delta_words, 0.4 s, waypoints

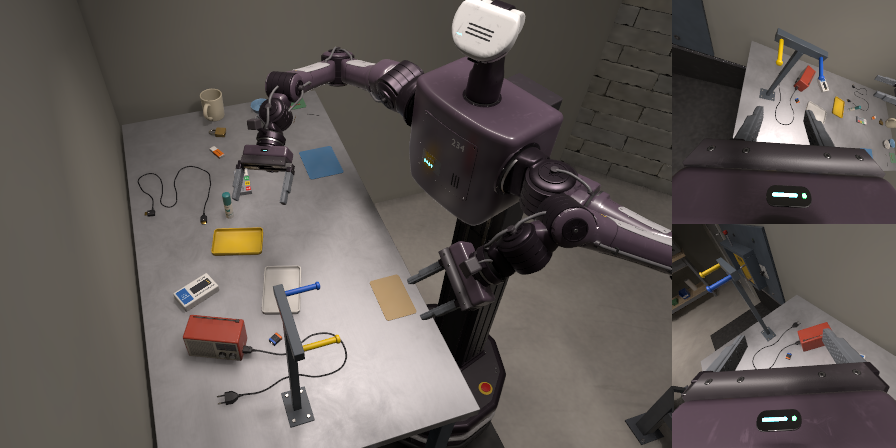R -171 925 936, -15 48 -86, -95 16 26, 110. L 161 845 599, -72 69 2, -30 -35 89, 58. Base. Camera 2103, 0 74 68, 100 -1 0

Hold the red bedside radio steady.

R left 40 down 124 near 54 tipnear 1 cw 25 tipright 5 L left 93 down 122 away 26 tipnear 7 cw 7 tipleft 4 close 3 B500500500
